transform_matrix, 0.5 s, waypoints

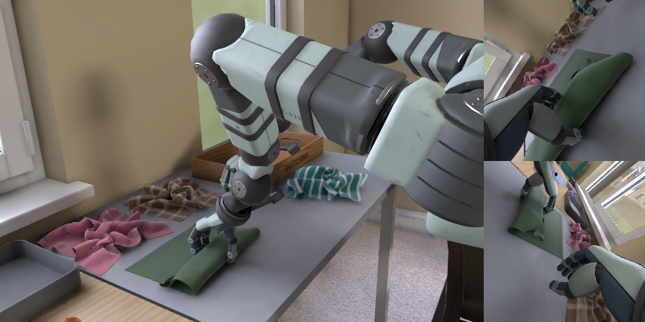R 603 -156 791, 6 8 -100, 45 89 10, 19, tips 13 23 104, 18 55 105, 3 55 105, -11 56 102. L 519 45 753, 1 1 -100, -100 4 -1, 50, tips 12 -8 104, 18 -71 105, 3 -71 105, -11 -71 102. Base. Camera 13 657 1223, 55 -77 -33, -82 -57 -4
right matrix: -0.891 0.451 0.055 0.603 0.454 0.887 0.082 -0.156 -0.012 0.098 -0.995 0.791; gripper: 0.019; thumb: 0.013 0.023 0.104; index: 0.018 0.055 0.105; middle: 0.003 0.055 0.105; ring: -0.011 0.056 0.102
left matrix: -0.042 -0.999 0.013 0.519 -0.999 0.042 0.007 0.045 -0.007 -0.013 -1.000 0.753; gripper: 0.050; thumb: 0.012 -0.008 0.104; index: 0.018 -0.071 0.105; middle: 0.003 -0.071 0.105; ring: -0.011 -0.071 0.102
base: 0.000 0.000 0.000

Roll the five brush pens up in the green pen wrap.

right matrix: -0.891 0.451 0.055 0.603 0.454 0.887 0.082 -0.156 -0.012 0.098 -0.995 0.790; thumb: 0.012 0.024 0.104
left matrix: 0.000 -0.999 0.035 0.522 -1.000 0.001 0.014 0.044 -0.014 -0.035 -0.999 0.754; gripper: 0.057; thumb: 0.012 -0.005 0.104; index: 0.018 -0.074 0.105; middle: 0.003 -0.074 0.105; ring: -0.011 -0.074 0.102
